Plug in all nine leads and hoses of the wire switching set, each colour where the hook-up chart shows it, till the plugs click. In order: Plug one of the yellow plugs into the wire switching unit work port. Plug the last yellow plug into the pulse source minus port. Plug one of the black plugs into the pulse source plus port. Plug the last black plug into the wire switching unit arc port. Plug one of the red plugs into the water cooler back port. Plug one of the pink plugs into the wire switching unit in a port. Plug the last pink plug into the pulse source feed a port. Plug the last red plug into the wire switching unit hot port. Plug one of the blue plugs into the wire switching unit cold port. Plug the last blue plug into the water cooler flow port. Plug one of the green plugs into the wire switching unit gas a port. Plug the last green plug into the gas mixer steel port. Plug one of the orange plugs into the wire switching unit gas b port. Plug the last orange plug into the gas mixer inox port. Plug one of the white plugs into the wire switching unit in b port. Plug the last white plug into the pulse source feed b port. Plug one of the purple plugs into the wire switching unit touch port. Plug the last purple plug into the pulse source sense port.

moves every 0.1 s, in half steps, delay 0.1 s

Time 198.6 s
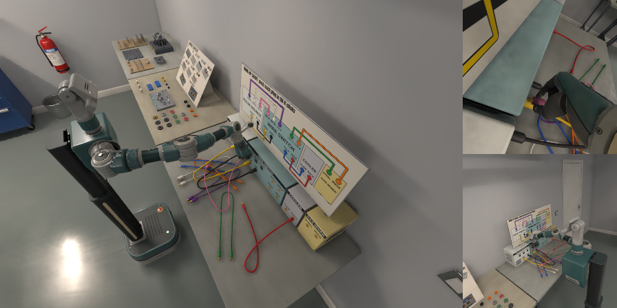C549 R522752463516595527541519411006t512531625i516560626m506546562r490544556l478542551e445683415

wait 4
R499498502
R503498503
R504498506
R505498508
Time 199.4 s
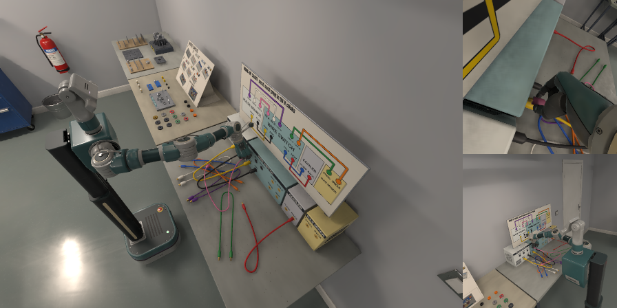C549 R522752463516595527541519411006t512531625i516560626m506546562r490544556l478542551e444683416

R505496508501504498500
R503496510501508498500t505523492i504477490r500499500
R501496509500508500500t506528489i505472487l500499500
Rt507532487i506468484
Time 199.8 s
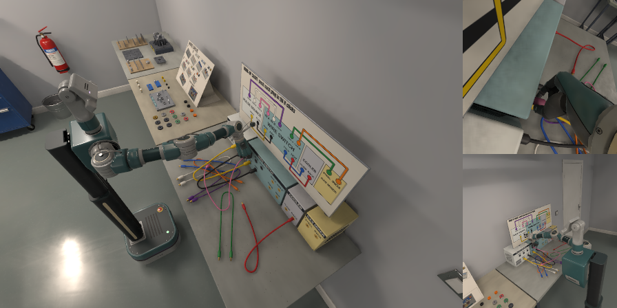C549 R524752464517595527538519410006t511532625i515560626m506546562r490544556l478542551e443685421

Rt508535484i507465481
Rt509538482i508462478
Rt509541479i508459475
R495496502
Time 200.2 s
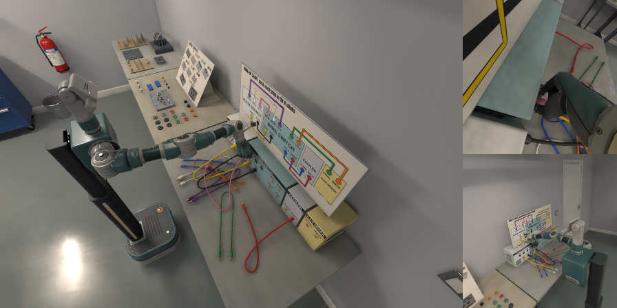C549 R525752464517595526536519409005t511533624i516560626m506546563r490543556l478541551e442686423

R488496498501496498500
R482496491501494498500
R477498487500494500500
R477496487500494500500
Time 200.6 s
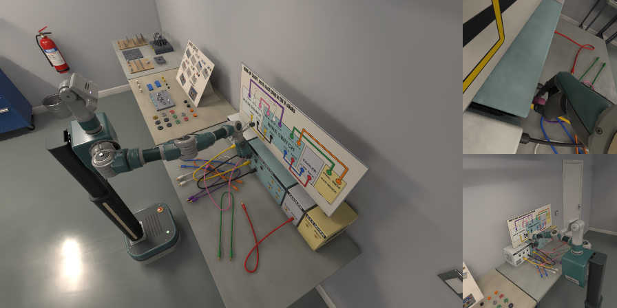C549 R523752464517595527539519410005t511533624i516561626m506546563r490543556l478541551e444684419

R484496492t509533485i507464480l501501500
Rt509525491i505471487m500500498r500501498l500501499
R501500503t509519494i503477491m500500499r500501499
R503500503
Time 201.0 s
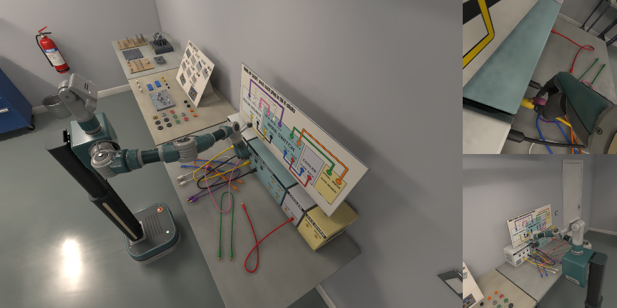C549 R521752462517595527541519411005t511532625i515560626m506546562r490544555l478542550e445682414

R501498503t506522493i504478491l501500501
hold
R497498501
hold
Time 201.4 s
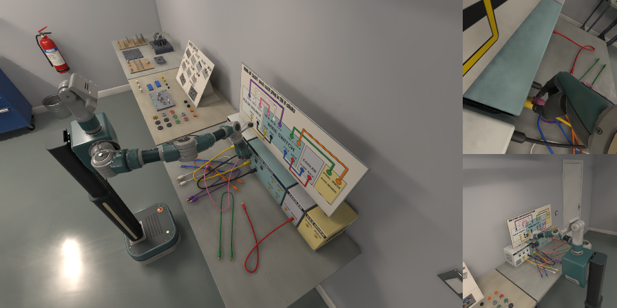C549 R522752463517595527541519411006t513531625i516560626m506546561r490544555l478542550e445683415

hold
hold
hold
Rt503523492m500499501r500499500
hold
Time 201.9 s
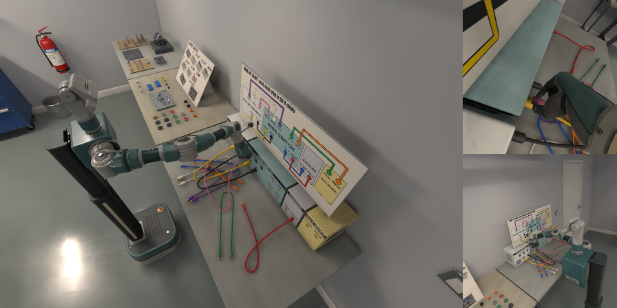C549 R522752463517595527541519411006t513531625i516560626m506546562r490544555l478542551e445683415

R499496504
R502494505
R504496508
R504498506
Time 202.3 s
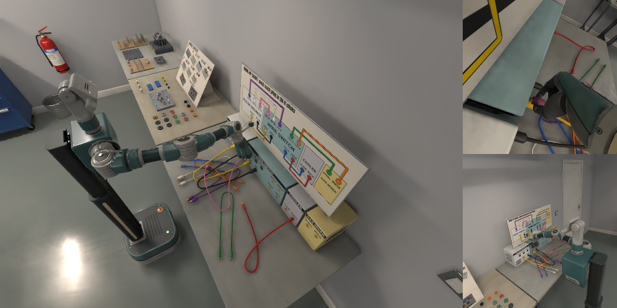C549 R523751463517595527541519411006t512531625i516560626m506545562r490543555l478542551e444683417

R504498506500504500500
R506498507500506500500t505524492i504476490
R504498508500504500500t508528489i505472487
Rt510531487i506468484
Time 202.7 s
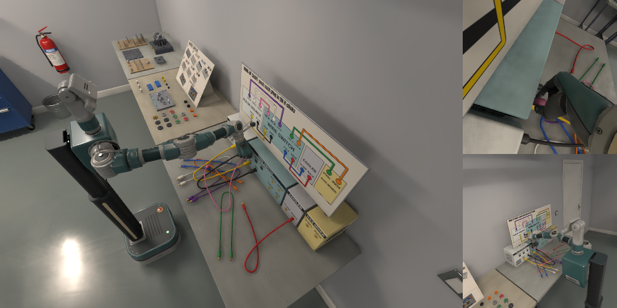C549 R524752464517595526538519409005t508532624i516560626m506545562r490543555l478542551e443685421

R497498501500500500500t512536484i507464480
R495496502501496498500t513537482i508462478
hold
hold
